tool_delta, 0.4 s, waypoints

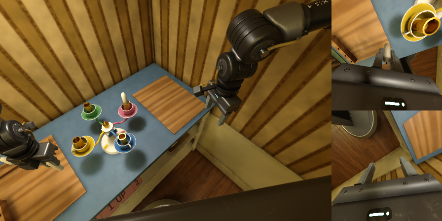R 174 450 319, 0 100 0, -39 0 92, 70. L -410 559 178, 0 100 1, 99 0 13, 19. Base. Camera 1530, 0 80 60, 100 0 0

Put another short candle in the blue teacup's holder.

R500500500 L483621453499499547481 B500500500
